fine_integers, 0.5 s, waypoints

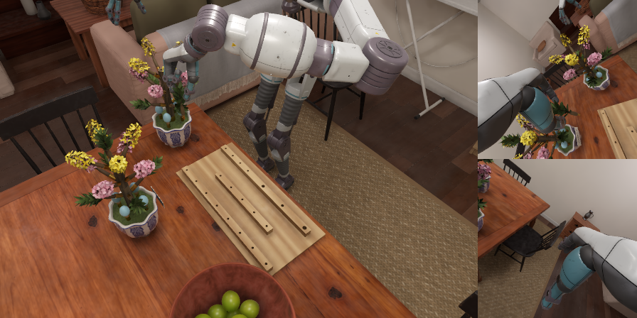R 468 -504 1113, -1 0 -100, 100 0 -1, 119, tips 21 -14 152, 30 130 154, 6 130 155. L 675 204 1217, 25 5 -97, -18 98 1, 22, tips 21 -28 153, 23 -85 154, 9 -54 83. Base. Camera 1083 948 1866, -42 -50 -76, -75 66 -1
46839,-50390,111322,-22185,-22201,71,11900,2127,-1356,15192,2996,12958,15361,573,13026,15451,67533,20352,121677,-2642,28720,435,2178,2144,-2770,15285,2250,-8545,15431,892,-5430,8341,0,0,0

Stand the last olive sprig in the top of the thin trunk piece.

46837,-50395,111435,-22193,-22212,34,11900,2125,-1353,15192,2996,12954,15362,572,13023,15453,64178,2427,130100,-2524,28670,327,684,2144,-3154,15230,2273,-8151,15357,893,-5432,8331,2,17,1
